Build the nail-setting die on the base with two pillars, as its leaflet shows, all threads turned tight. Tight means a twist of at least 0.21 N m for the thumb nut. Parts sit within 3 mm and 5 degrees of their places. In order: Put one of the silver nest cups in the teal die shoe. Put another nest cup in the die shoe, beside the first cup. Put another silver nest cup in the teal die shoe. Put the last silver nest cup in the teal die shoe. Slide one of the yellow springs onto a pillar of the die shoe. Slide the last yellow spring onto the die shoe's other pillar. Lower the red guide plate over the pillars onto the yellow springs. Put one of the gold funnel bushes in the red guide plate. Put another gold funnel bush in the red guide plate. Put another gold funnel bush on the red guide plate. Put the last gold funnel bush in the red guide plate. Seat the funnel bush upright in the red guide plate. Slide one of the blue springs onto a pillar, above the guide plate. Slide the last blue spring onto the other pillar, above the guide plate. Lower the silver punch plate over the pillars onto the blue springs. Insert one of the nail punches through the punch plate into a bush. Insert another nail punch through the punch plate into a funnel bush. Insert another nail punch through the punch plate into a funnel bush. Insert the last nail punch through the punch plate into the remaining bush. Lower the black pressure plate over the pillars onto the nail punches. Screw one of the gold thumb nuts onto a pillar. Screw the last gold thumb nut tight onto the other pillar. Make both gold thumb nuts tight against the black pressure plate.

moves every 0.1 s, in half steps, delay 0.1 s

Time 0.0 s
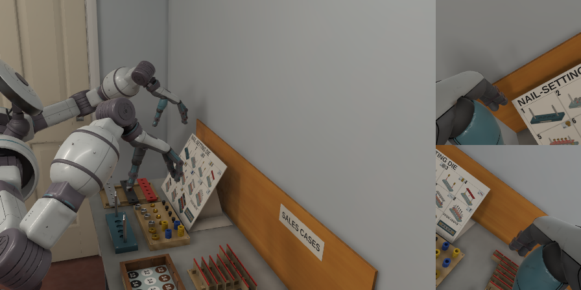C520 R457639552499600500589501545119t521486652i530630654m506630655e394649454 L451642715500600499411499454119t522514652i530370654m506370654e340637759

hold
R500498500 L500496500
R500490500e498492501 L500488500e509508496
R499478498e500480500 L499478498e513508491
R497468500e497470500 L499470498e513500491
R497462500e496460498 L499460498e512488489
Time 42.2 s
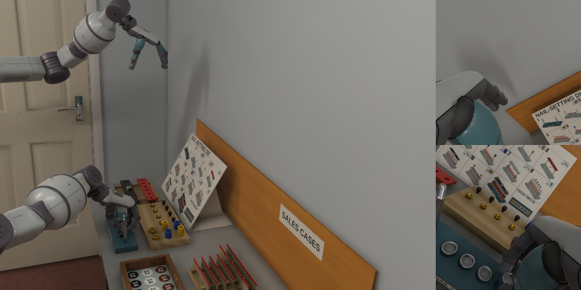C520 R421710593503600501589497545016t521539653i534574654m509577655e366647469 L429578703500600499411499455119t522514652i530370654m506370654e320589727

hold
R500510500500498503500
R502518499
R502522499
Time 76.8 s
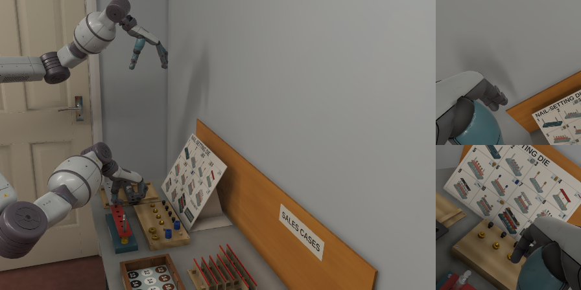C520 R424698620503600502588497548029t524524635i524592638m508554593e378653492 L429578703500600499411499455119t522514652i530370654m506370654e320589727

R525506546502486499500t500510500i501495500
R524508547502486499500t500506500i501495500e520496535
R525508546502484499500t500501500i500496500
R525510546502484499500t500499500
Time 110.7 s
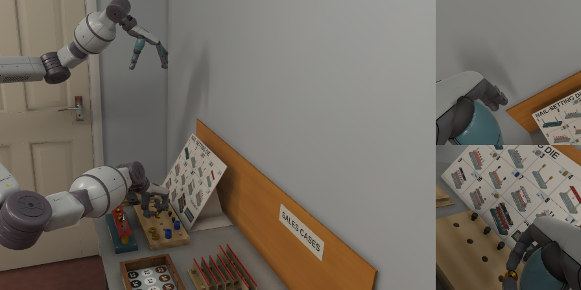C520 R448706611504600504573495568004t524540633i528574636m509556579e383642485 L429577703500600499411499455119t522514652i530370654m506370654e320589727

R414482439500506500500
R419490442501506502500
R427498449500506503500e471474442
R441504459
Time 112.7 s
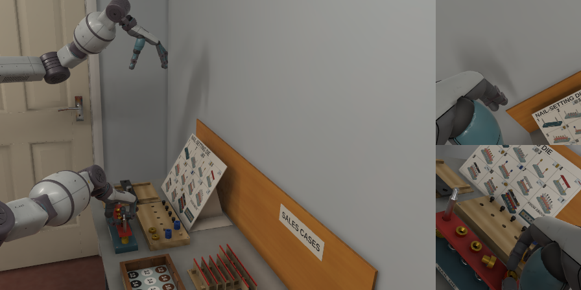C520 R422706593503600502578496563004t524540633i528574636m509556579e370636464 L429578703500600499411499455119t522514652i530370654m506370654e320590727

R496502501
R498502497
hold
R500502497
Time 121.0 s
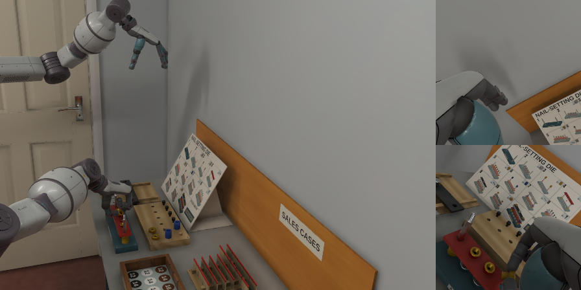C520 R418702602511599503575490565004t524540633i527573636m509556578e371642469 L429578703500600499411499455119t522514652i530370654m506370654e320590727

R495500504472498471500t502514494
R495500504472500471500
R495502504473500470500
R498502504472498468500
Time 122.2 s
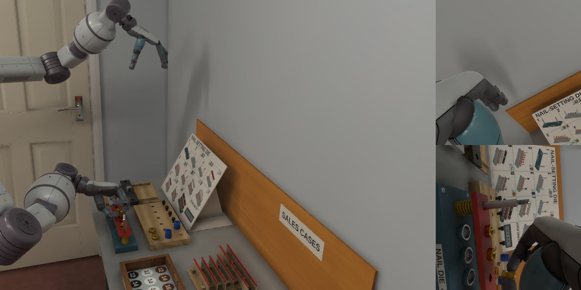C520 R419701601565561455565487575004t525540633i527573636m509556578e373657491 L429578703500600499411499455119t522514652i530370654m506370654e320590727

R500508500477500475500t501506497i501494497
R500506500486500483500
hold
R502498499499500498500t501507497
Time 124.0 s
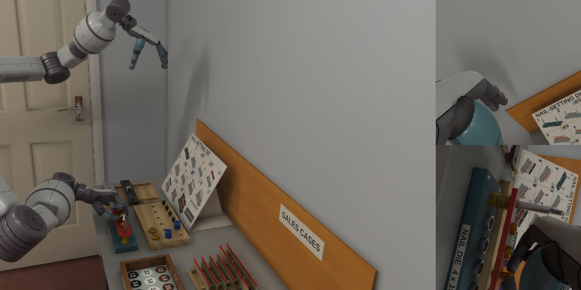C520 R420705601576544451553502585004t525540633i527573636m509556578e375657494 L429578703500600499411499455119t522514652i530370654m506370654e320590727

R501502502
hold
R497500500
R497502500
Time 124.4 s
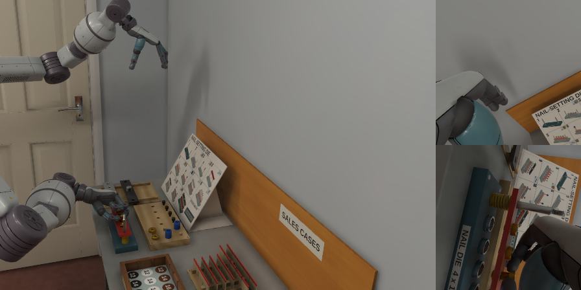C520 R420705601576544451553502584004t525540633i527573636m509556578e375657494 L429578703500600499411499455119t522514652i530370654m506370654e320590727

R500502500
hold
R502502499
hold
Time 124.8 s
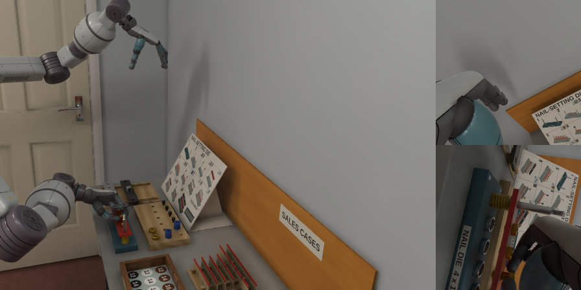C520 R420706601576544451553502585004t525540633i527573635m509556578e375657494 L429577703500600499411499455119t522514652i530370654m506370654e320590727

R500502500
Rt501508497i501493497
Rt501510496i501492496
Rt502511495i502490495
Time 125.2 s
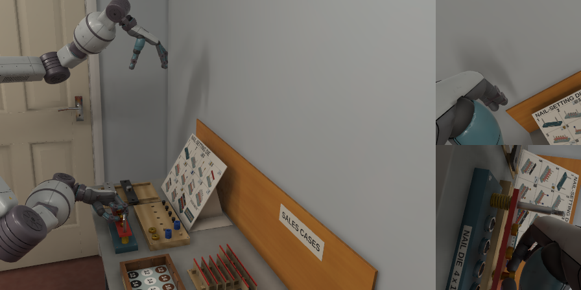C520 R420706601576544451553502585004t525540633i527573635m509556578e375657494 L429578703500600499411499455119t522514652i530370654m506370654e320590727

Rt502513494i502489494
Rt502515493i502487493
R500502500
hold
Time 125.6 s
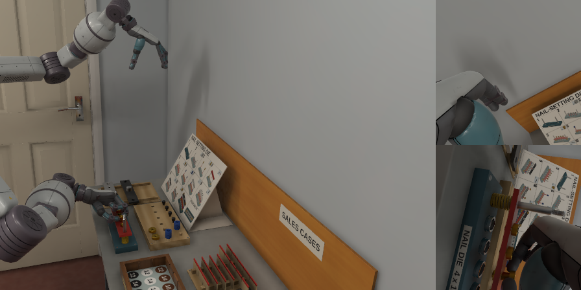C520 R420706601576544451553502585004t525540633i527573635m509556578e375657494 L429578703500600499411499455119t522514652i530370654m506370654e320590727

R501502502
R503502500t502513494i502489494
Rt502511495i502490495
R500502500t502510496i502492496
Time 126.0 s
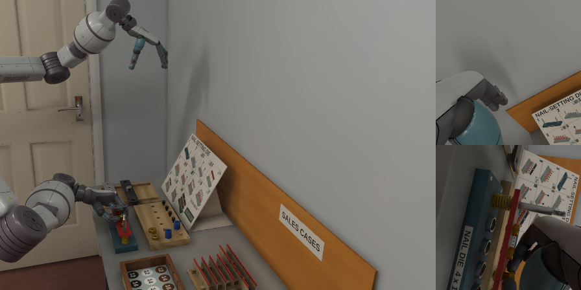C520 R420706601576544451553502585004t524540633i527573635m509556578e375657494 L429578703500600499411499455119t522514652i530370654m506370654e320590727

Rt502511495i502491495
Rt501510496i501491496
Rt501507497i500494497
Ri501495498
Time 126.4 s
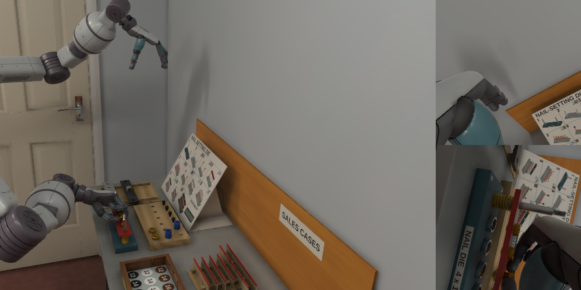C520 R420706601576544451553502585004t525540633i527573635m509556578e375657494 L429578703500600499411499455119t522514652i530370654m506370654e320590727

hold
hold
R502502499503500500500
R502502499506500501500
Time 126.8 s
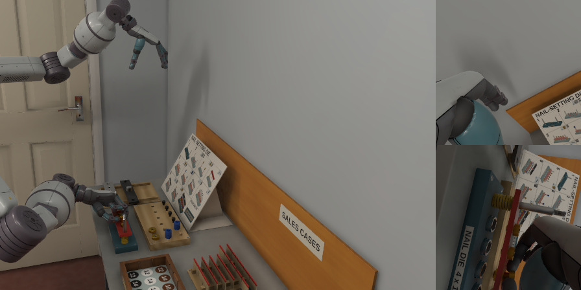C520 R420706601576544451553502585004t525540633i527573636m509556578e375657494 L429578703500600499411499455119t522514652i530370654m506370654e320590727

R502502499507500500500i501494497
R500504500507500500500t501505498i500496498e502496496
Rt500502499i500499499
R500502500t500499500i500501500
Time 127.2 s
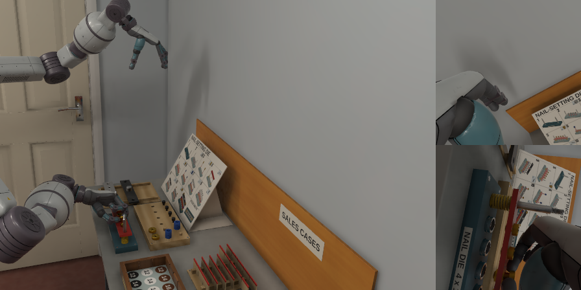C520 R420707601576546453553498585004t525540633i527573636m509556578e375657493 L429577703500600499411499455119t522514652i530370654m506370654e320590727

hold
Ri500501500
Rt500499500i500502500
Rt501496500i500504500
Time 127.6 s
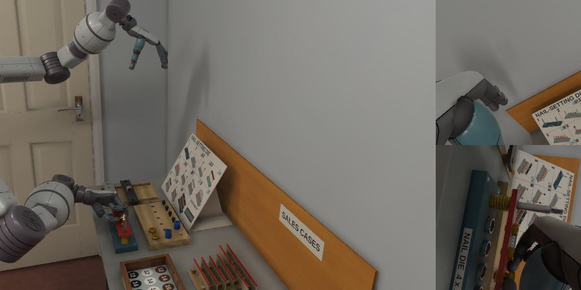C520 R419707601576546454553497585006t524539633i527573635m509556578e375657493 L429578703500600499411499455119t522514652i530370654m506370654e320590727

Rt500494500i499508500m500499504
Rt501494500i499508500m500499507
Rt500496500i499506500m500500507
Rt500499501i499501500m500499511
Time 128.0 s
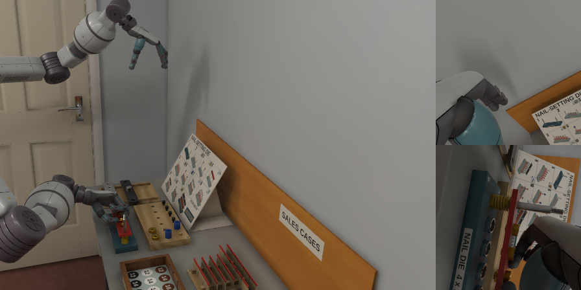C520 R420707601576546454553497585014t524534633i526581635m509555582e375657493 L429578703500600499411499455119t522514652i530370654m506370654e320590727

Rt500501500i500498499
Rt501505499i501494498m500499503
Rt502509497i502490497m500500496
Rt502510497i502490497
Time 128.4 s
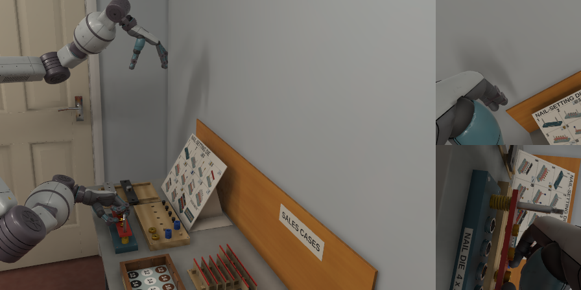C520 R420707601575546454553498585012t524534633i526580634m509554592e375657493 L429578703500600499411499455119t522514652i530370654m506370654e320590727

Rt501507498i501494498m500500496
Rt499497502i498507503m500500505
Rt499496502i498508503
Rt499495502i498508503
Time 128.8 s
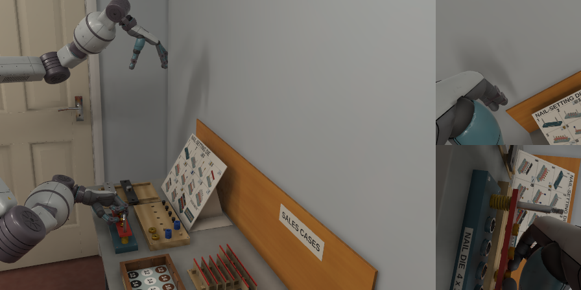C520 R419707601576546454553498585005t525539632i527575633m509554588e375657493 L429577703500600499411499455119t522514652i530370654m506370654e320590727

Ri500502500
Rt500498501
hold
Rt501498500
R500490500
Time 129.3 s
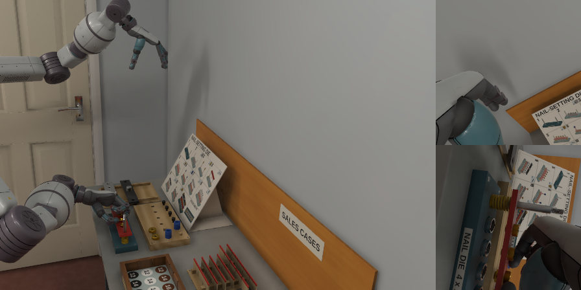C520 R420707601576546454553498585013t523534634i526581635m509554593e375657493 L429578703500600499411499455119t522514652i530370654m506370654e320590727

R502476499t501498500i499501500
R504458499505500506500t501498500i500502500
R506448498508500514500t500499500i500502500
R510446497514498522500
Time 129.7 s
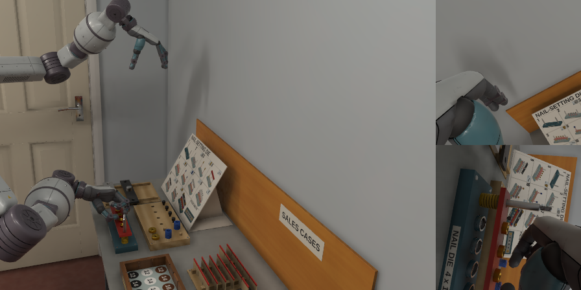C520 R420701601574549455553497585016t524532634i526583635m509554593e376655492 L429578703500600499411499455119t522514652i530370654m506370654e320590727

R514454495517498530500t500501500
R521464492519496533500e517448458
R524470492520496535500e517446458
R527474493520496535500e514446458
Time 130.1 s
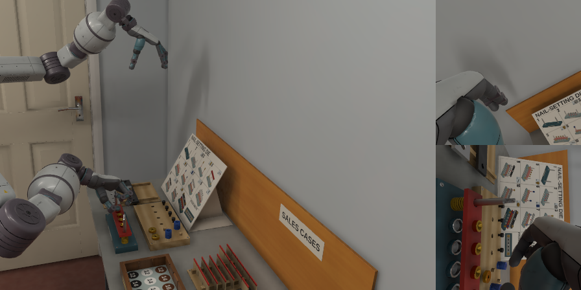C520 R423693600564567462552498585016t524533634i526583635m509554593e379648485 L429578703500600499411499455119t522514652i530370654m506370654e320590727

R526478491520496535500
R529480492520496535500
R529484492520496535500
R530488491520496535500
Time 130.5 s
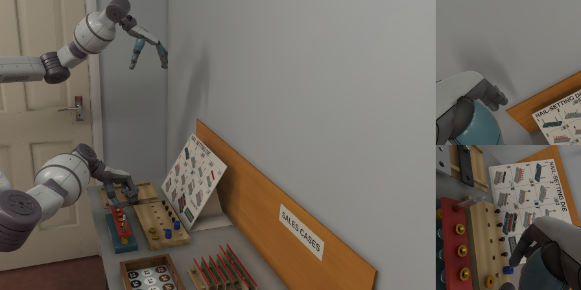C520 R427690600546585474550499586015t524533634i526583635m509554593e381637477 L429578703500600499411499455119t522514652i530370654m506370654e320590727

R532490489520496535500
R537492490521498536500
R537496490521498536500
R539504489520496535500
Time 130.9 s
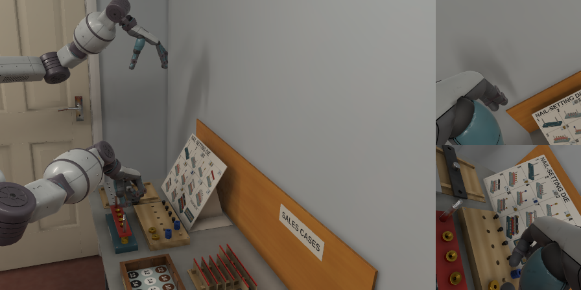C520 R432688598525596488549499587015t524533634i526583635m509554593e381629471 L429578703500600499411499455119t522514652i530370654m506370654e320590727

R537512490519496533500
R530518491517498527500
R518522494512498521500
R508518497508498511500
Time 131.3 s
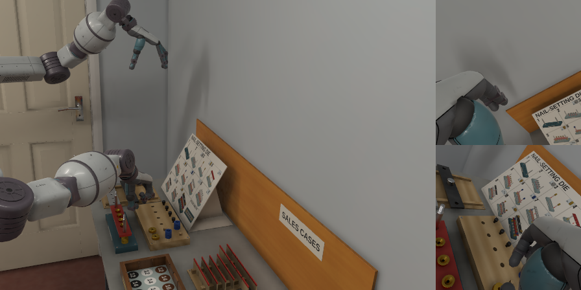C520 R438691597504600500548498588015t524533634i526583635m509554593e382625469 L429578703500600499411499455119t522514652i530370654m506370654e320590727

R503508500504500505500
hold
hold
hold
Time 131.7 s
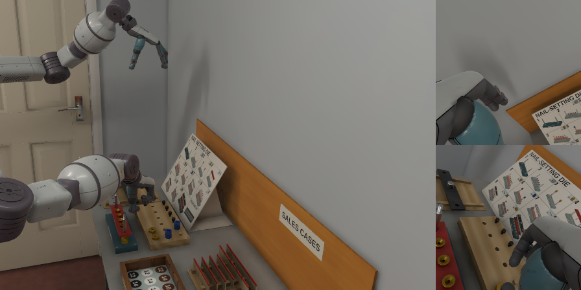C520 R438692597501600502548498588015t524533634i526583635m509554593e382625469 L429577703500600499411499455119t522514652i530370654m506370654e320590727

R509492499t500497500i500503500
R524484495t500494500i499506500
R556488489t499490501i498509501
R579504483
R584522484i499504501e516500523
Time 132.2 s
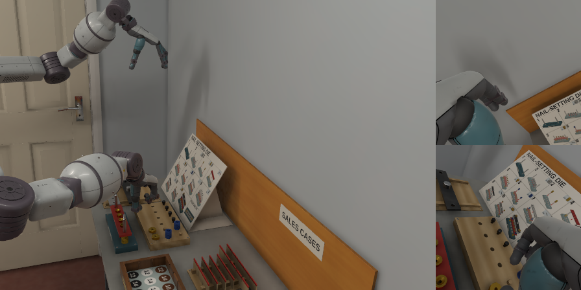C520 R443690596501600502547498588024t524527634i525589635m509554593e383625470 L429577703500600499411499455119t522514652i530370654m506370654e320589727

R569532487
R541532492
R519524496
R505514496
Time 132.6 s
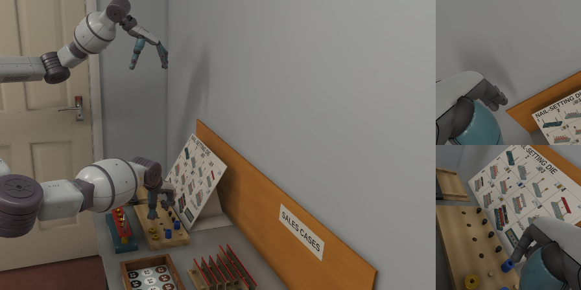C520 R457696593500600502547498588030t523523635i524593636m509554593e385626474 L429578703500600499411499455119t522514652i530370654m506370654e320589727

hold
hold
hold
hold
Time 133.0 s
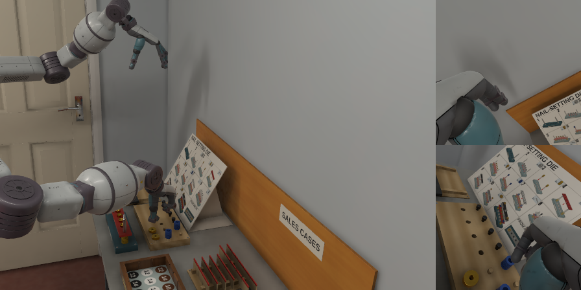C520 R458698593501600502548498588030t524523635i524593636m509554593e385626474 L429577703500600499411499455119t522514652i530370654m506370654e320589727

Rt501498504i500505506m499500505
Rt501488514i502516515m498502524
Rt501475518i506528517m498527550
Rt499469512i508528510m501567553
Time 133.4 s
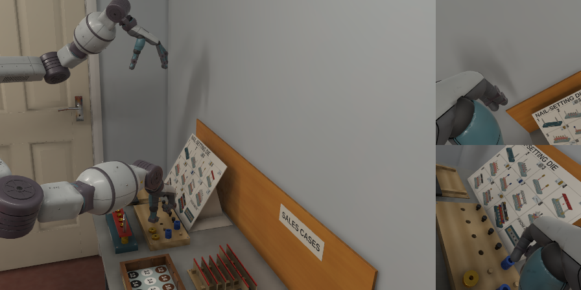C520 R458698593501600502548498588037t524519641i524600645m508553602e385626474 L429578703500600499411499455119t522514652i530370654m506370654e320589727

Rt499477504i507515503m502564534
Rt497489499i504505500m502546510
Rt498496499i502502499m501520500
hold
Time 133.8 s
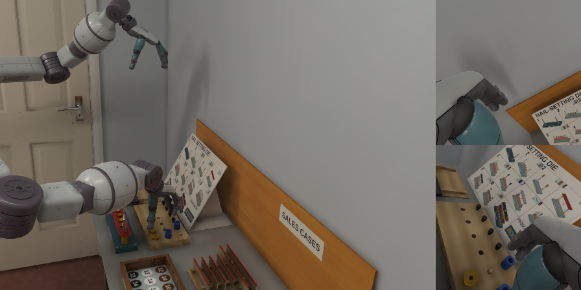C520 R458698593501600502548498588116t523488652i533627655m509621655e385626474 L429578703500600499411499455119t522514652i530370654m506370654e320589727

Rt499502500i501499500m500498499
Rt499506501i500494501m500492500
R501498502t500509501i500491501m500489500
Rt500510500i500490500m500489500
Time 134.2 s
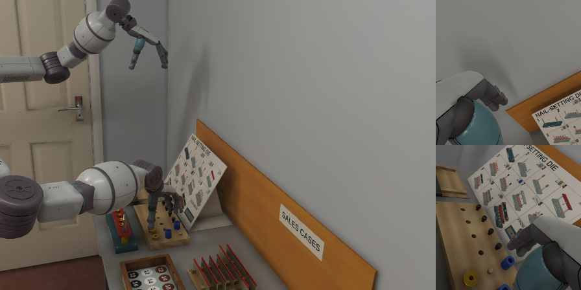C520 R458698593501600502548498588115t521490653i534626654m509625654e385626474 L429578703500600499411499455119t522514652i530370654m506370654e320589727

Rt500511500i500490500m500489500
Rt500511500i500490500m500489500
Rt500511500i500489500m500489500
Rt500511500i500489500m500489500
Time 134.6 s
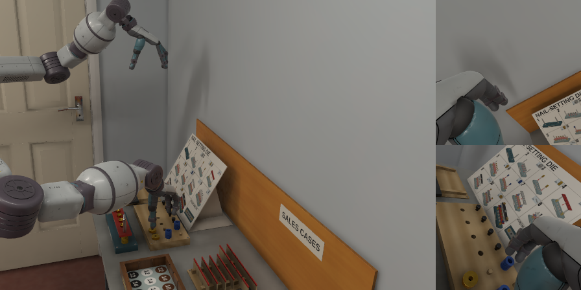C520 R458697593501600502548498588088t521503653i533612655m509610655e385626475 L429578703500600499411499455119t522514652i530370654m506370654e320589727

Rt500511500i500489500m500489500
Rt500511500i500489500m500489500
Rt500510500i500489500m500489500
Rt500509500i500489500m500489500
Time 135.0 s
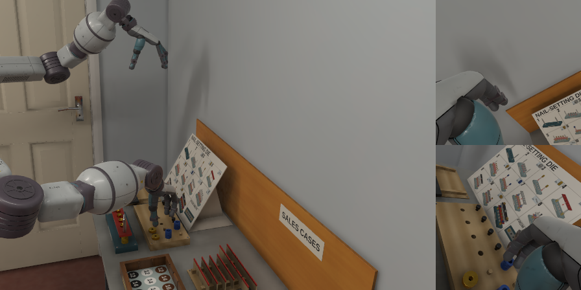C520 R458697593501600502548498588060t522517653i533598655m509596655e385626475 L429578703500600499411499455119t522514652i530370654m506370654e320589727

Rt500509500i500489500m500495500
Rt500509500i500495500m500495500
Rt500499500i500499500m500499500
Rt500504499i500496499m500494499
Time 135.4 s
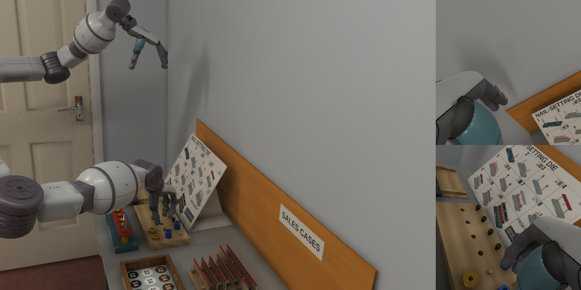C520 R458697593501600502548498588038t521528653i533585655m509587655e385626475 L429578703500600499411499455119t522514652i530370654m506370654e320589727

Rt499500500i500498500m500499500
Rt500504500i500498500m500499500
Rt500501500m500499500
Rt501509499i500495499m500495499
Rt500501500i501500500m501500500
